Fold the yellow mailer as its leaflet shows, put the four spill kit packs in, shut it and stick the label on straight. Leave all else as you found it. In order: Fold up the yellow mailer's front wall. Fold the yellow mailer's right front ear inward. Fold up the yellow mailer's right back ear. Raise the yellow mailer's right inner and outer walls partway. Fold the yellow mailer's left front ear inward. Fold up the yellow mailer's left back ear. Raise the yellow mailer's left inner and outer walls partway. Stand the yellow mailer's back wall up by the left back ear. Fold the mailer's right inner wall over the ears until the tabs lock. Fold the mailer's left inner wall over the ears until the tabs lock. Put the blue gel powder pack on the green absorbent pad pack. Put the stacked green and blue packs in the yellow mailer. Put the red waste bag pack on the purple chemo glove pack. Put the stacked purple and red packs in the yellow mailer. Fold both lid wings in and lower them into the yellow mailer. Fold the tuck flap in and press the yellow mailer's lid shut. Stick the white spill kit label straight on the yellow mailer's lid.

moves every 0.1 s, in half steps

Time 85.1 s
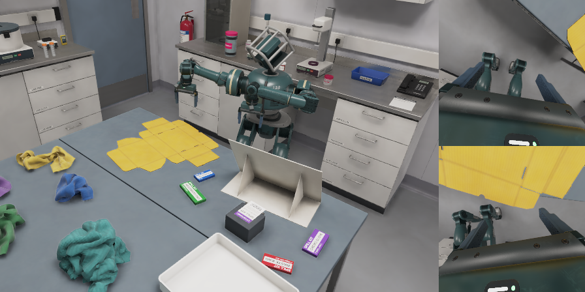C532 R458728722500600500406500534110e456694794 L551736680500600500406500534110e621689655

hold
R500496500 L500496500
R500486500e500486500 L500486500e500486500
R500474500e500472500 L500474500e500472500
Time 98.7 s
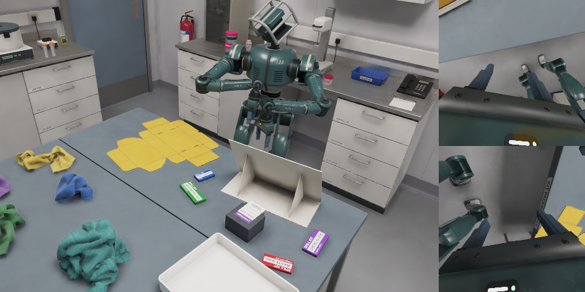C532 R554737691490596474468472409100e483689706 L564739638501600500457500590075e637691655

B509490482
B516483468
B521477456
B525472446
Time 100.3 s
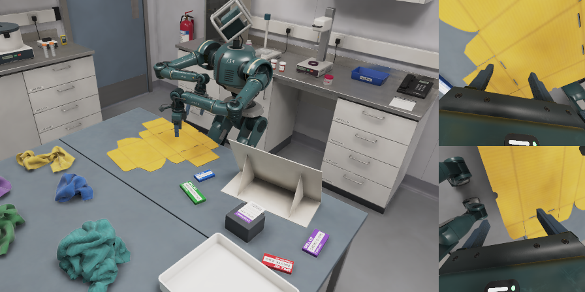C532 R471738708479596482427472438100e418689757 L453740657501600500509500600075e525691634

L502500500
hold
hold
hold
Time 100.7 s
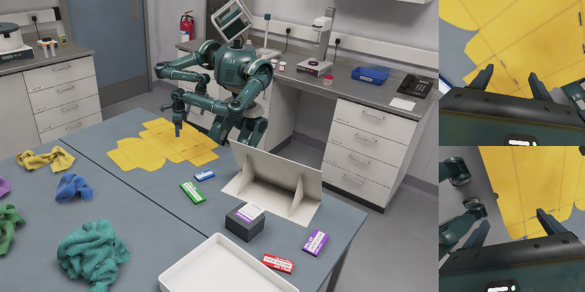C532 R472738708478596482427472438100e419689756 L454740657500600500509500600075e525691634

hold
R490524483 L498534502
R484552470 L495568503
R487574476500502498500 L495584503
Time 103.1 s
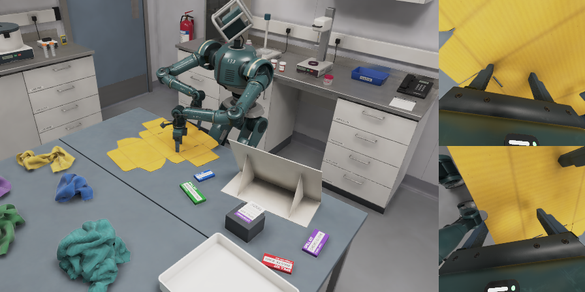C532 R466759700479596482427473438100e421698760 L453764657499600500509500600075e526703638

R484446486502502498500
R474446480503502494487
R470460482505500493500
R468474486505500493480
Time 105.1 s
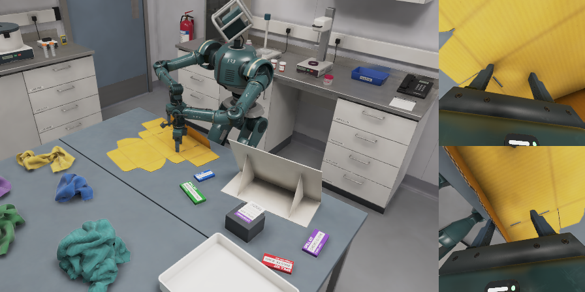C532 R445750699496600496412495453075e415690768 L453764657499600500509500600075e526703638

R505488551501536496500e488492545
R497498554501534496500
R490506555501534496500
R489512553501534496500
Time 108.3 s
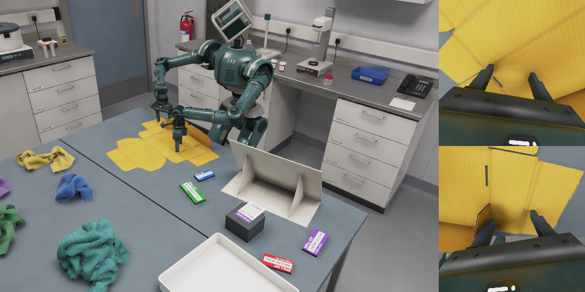C532 R426758714504600496412505548075e414693790 L453764657499600500509500600075e526703638

R563502450500518500500
R576506476500520500500
R575508494500518500500
R546506502500512498500
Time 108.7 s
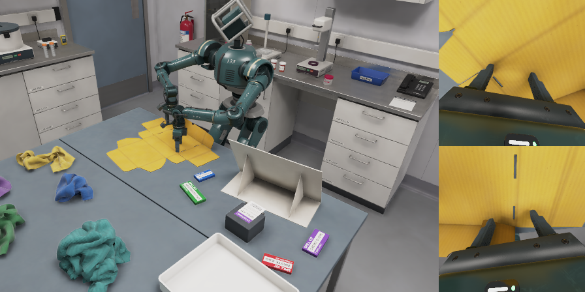C532 R441758708503600496420505560075e415697781 L453764657499600500509500600075e526703638

R514498500
R486464496500502500500
R471428492500504500525
R461414489502506498500
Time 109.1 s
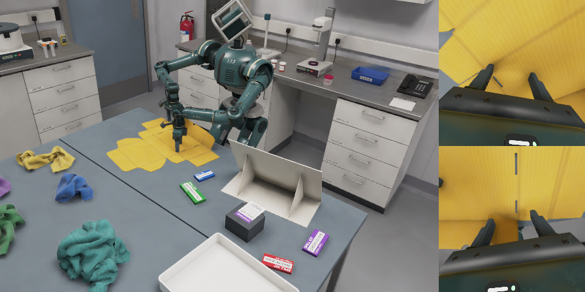C532 R441750707503600496422505563076e414695781 L453764657499600500509500600075e526703638

R454418484502506498500
R439440472500506498500e492464485
R423466459500506500500e495472477
R415496454500506500500e500486470
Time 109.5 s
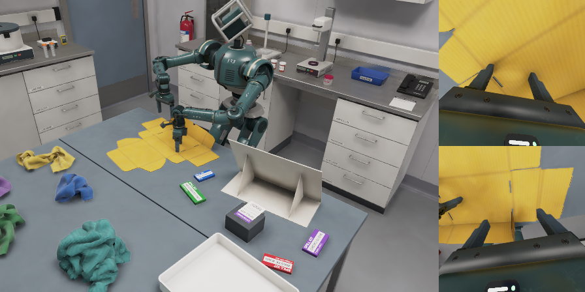C532 R428737702503600496425505566100e412687778 L453764657499600500509500600075e526703638

R417520456500506500500
R424546463500506500500
R433568471500506500500
R440580478500504500500
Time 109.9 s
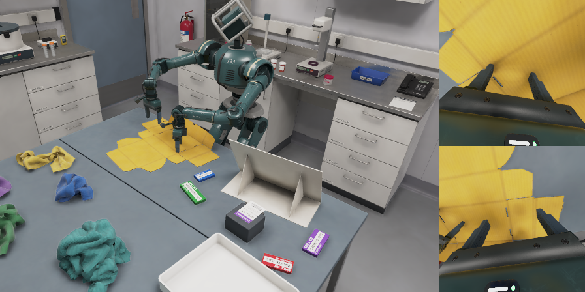C532 R412745694504600496428506569100e414689771 L453764657499600500509500600075e526703638

R446580483
R467554489
hold
R496506499
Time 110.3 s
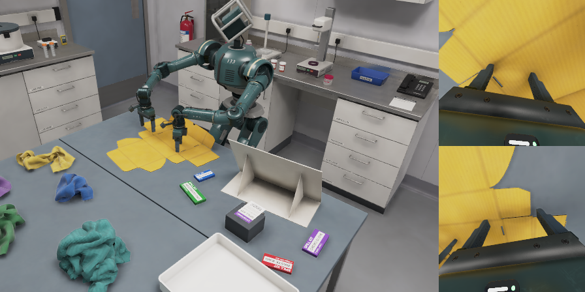C532 R405755692504600496429505570100e416693768 L453764657499600500509500600075e526703638

hold
R498506500
R498518498
R498530498500502500500
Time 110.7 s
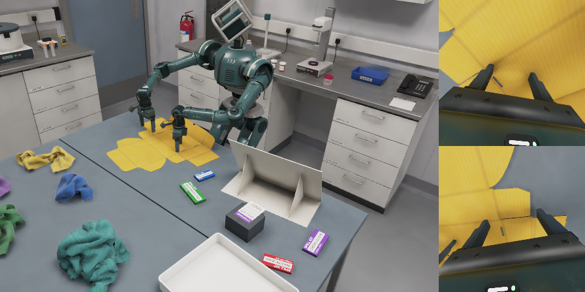C532 R405757692504600496429505570100e416694768 L453764657499600500509500600075e526703638

R500536498
R498534498
R498528498
R501520494
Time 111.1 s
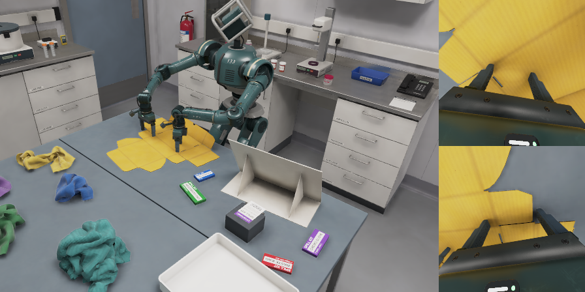C532 R405763692503600496429505571100e418697767 L453764657499600500509500600075e526703638

R506510489
R510508485498500502500
R510506487489496509500e494496517
R507502491477496517500
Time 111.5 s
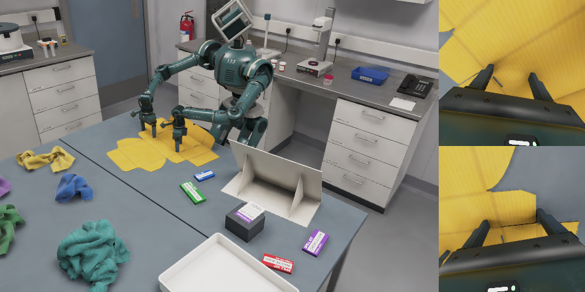C532 R406764691499600494429503570100e417696767 L453764657499600500509500600075e526703638

R505500493473498523500
R505500493473502523500
R502500488482516512500
R498496484494526501500
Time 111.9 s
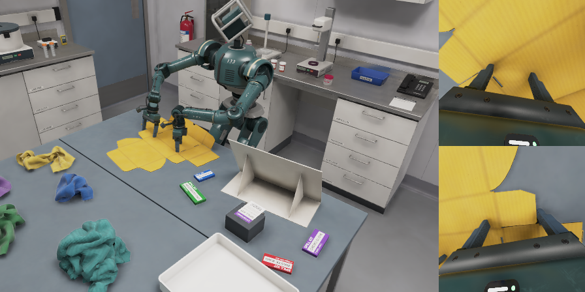C532 R406763690483596479430503571100e416697776 L453764657499600500509500600075e526703638

R500478482501518492500
R509456481504506486500
R518450474509496479500
R524458469516492474491
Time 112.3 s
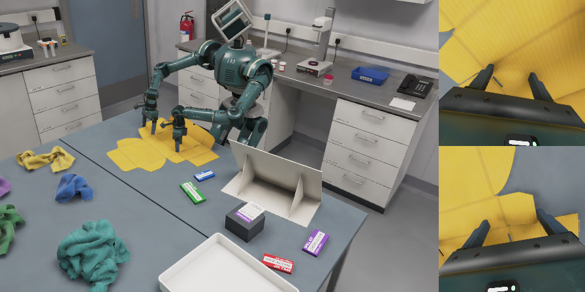C532 R406756688489598485438505579100e416694771 L453764657499600500509500600075e526703638

R529466466516492474500
R526472469513494478481
R524482471506496487500
R522488469501498494485
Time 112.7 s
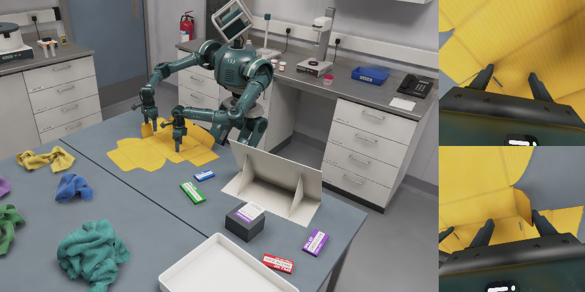C532 R412749681504600494436507576079e418692760 L453764657499600500509500600075e526703638

R522496471497500495500
R520502472493500493485
R517508476489500490500
R515512476487500490491
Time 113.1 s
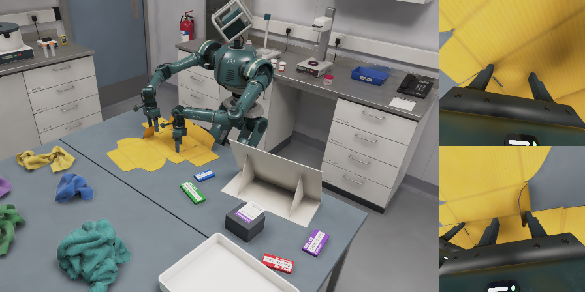C532 R417749676509599489436514576055e420693757 L453764657499600500509500600075e526703638

R516520474485502488500
R520530472484500486500e506520503
R520542474482500483500
R515546478482500485500
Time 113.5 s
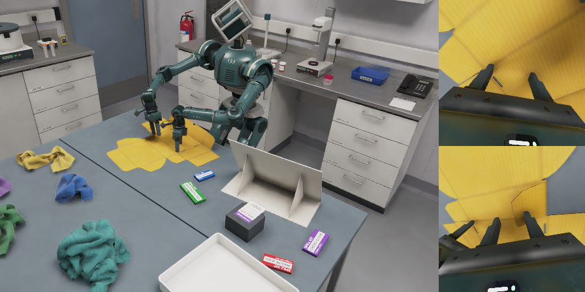C532 R421754671519596478438529573050e421698757 L453764657499600500509500600075e526703638

R508538485487500490500
R503518496495500495500
R495480520502498500500
R494450548507496505500
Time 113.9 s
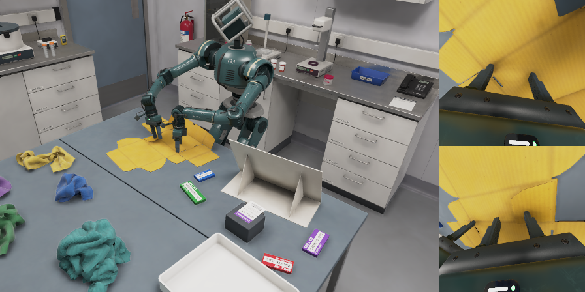C532 R423757671523594473439535571050e421700760 L453764657499600500509500600075e526703638

R502452571511498510500
R514478587513496510540
R503500593513496510540e480488576
R483512593513496508540e484486573
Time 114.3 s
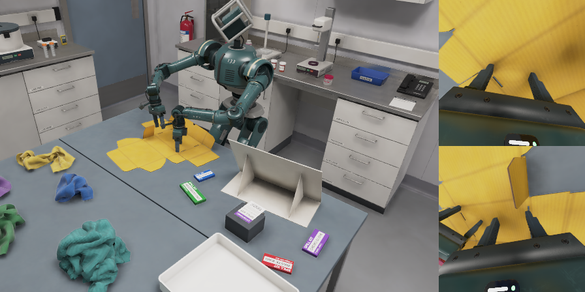C532 R424750689516597481435525572060e416697775 L453764657499600500509500600075e526703638

R464516590513496508540
R454518587511496508500
R456520585511496508500
R462520590513496510500
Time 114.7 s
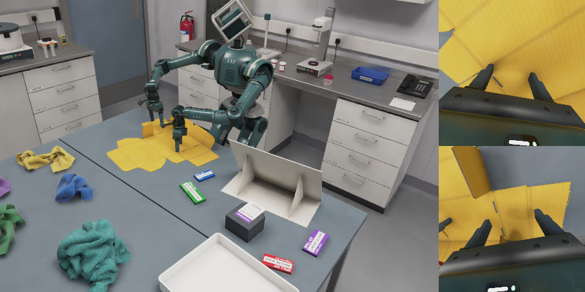C532 R416753706510599488432516572092e414694789 L453764657499600500509500600075e526703638

R471518593513496510500
R478516588511496508500
R487512553507498505500
R496506516
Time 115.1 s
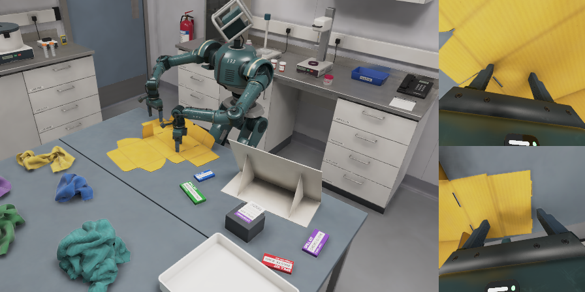C532 R410756725503600496429505570100e415692802 L453764657499600500509500600075e526703638

hold
hold
R494526497500500498500
R495548495
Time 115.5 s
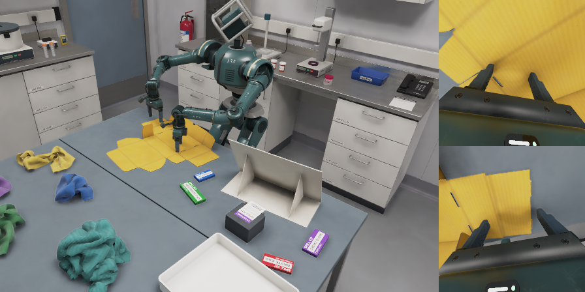C532 R410757725503600496429505570100e415693802 L453764657499600500509500600075e526703638

R499544494
R501526494e499502494
R506510489
R510508485498500500500
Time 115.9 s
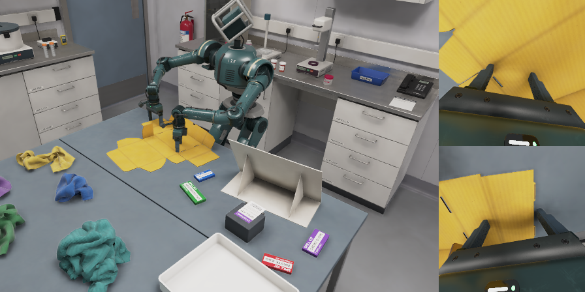C532 R410764725503600497429504571101e415695800 L453764657499600500509500600075e526703638

R512504485487496508500
R509502491477494517500
R505500493471498522500
R503498490473504521500
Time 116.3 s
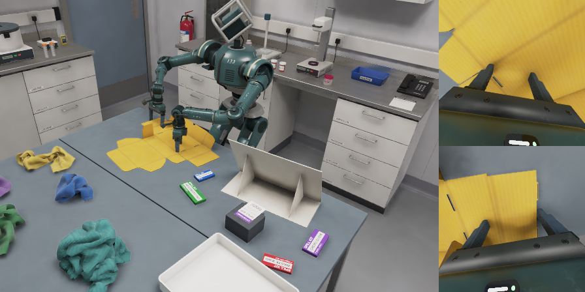C532 R411763724490598485428503569101e417695806 L453764657499600500509500600075e526703638

R500498486482516512500
R496496483494526501500
R500478484504518488500
R508460483509504477500
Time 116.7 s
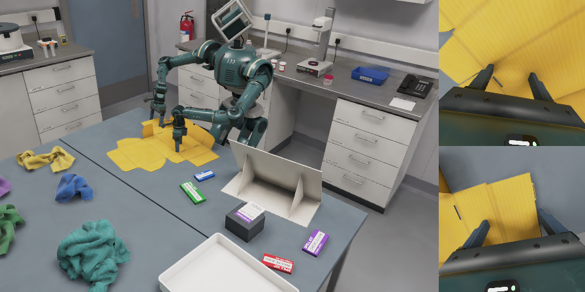C532 R410762723482597481437504578101e417695806 L453764657499600500509500600075e526703638

R517452478511496475500
R522454471511492477500
R527460465511492479500
R531462462509494481500
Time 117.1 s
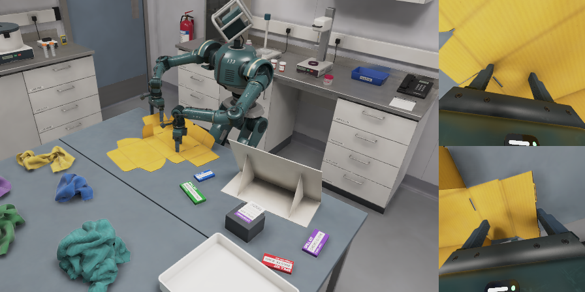C532 R414751719500600492436506577101e414693798 L453764657499600500509500600075e526703638

R534454458500496484500
R534444456492498487490
R532446458489500490500
R527458463491500493479e495484479
